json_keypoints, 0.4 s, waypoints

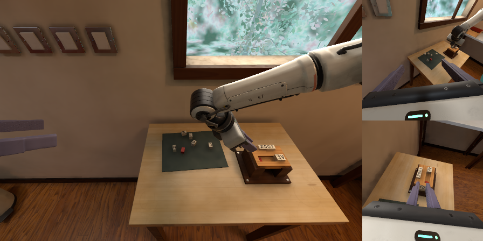R 433 -248 949, 5 -70 -71, -100 -6 0, 21. L 376 293 1108, 56 -66 -50, -61 -74 28, 128. Base. Camera 152 -4 1347, 72 -3 -70, -4 -100 0
{"right": {"points": [427.8, -164.7, 1035.2, 453.8, -247.2, 949.5, 412.8, -249.7, 949.4]}, "left": {"points": [308.6, 371.4, 1168.4, 330.6, 238.0, 1128.3, 421.5, 347.4, 1087.4]}, "base": [0.0, 0.0, 0.000]}

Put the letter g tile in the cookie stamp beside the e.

{"right": {"points": [418.0, -250.3, 1024.4, 431.5, -335.0, 939.0, 399.5, -334.2, 939.1]}, "left": {"points": [308.6, 371.3, 1168.9, 330.7, 238.0, 1128.6, 421.5, 347.6, 1087.9]}}
